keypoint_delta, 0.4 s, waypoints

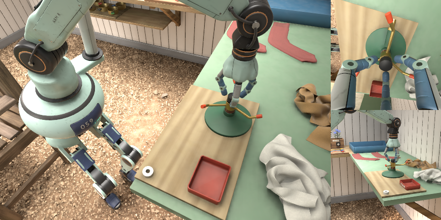R 182 475 473, 0 100 0, 73 0 -69, 44, tips 0 -30 146, 26 15 147, -26 15 147. Base. Camera 1417, -5 74 67, 100 6 0

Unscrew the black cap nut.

R500500500555500516445500485t500500500i500500500m500500500
